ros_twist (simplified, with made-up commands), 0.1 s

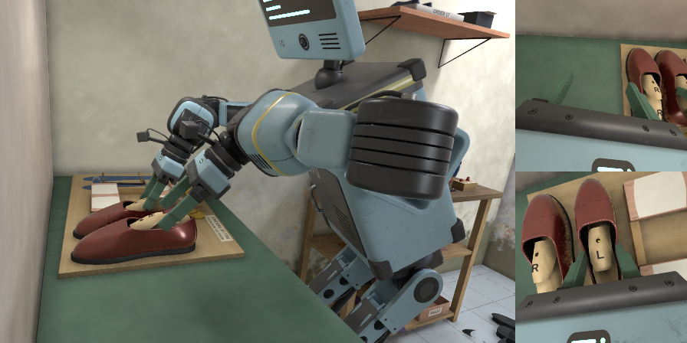R 542 -19 94, 46 9 -88, 20 -98 0, 47. L 491 232 169, 67 1 -74, 2 -100 0, 87. Base. Camera 485 849 423, -23 -94 -26, -97 21 11

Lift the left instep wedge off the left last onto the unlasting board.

right_twist: {linear: {x: 0.000, y: 0.000, z: 0.000}, angular: {x: 0.00, y: 0.00, z: 0.00}}
right_gripper: {position: 0.000}
left_twist: {linear: {x: 0.000, y: 0.000, z: 0.000}, angular: {x: 0.00, y: 0.00, z: 0.00}}
left_gripper: {position: 0.087}
cmd_vel: {linear: {x: 0.000, y: 0.000}, angular: {z: 0.00}}
